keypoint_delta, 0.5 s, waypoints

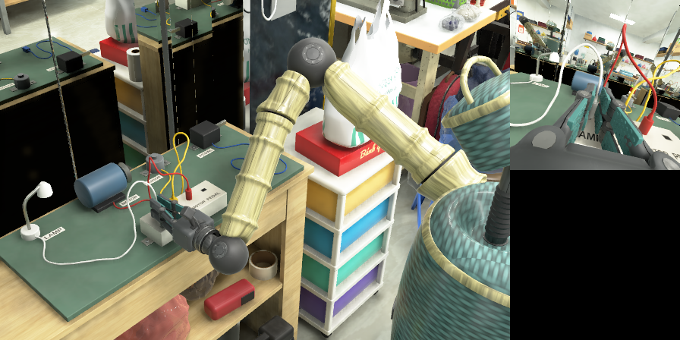R -217 964 1210, -73 -1 69, 69 0 73, 11. Base. Camera 1059, 0 58 82, 100 -1 0

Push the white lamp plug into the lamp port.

R500513500508503508493502492 B500500500
